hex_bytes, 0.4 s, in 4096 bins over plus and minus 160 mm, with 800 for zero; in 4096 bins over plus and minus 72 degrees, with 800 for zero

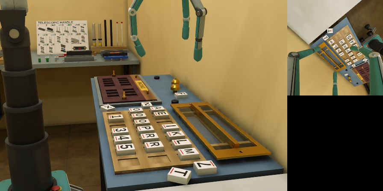R 63 92 648, 11 97 24, -57 -14 81, 119, tips 0 -65 200, 58 33 200, -58 33 200. Base. Camera 360, 0 29 96, 100 0 0

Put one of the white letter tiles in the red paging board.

95561AB147DC7E37D78438008BD8007557A57FF8A17A57FF800800800
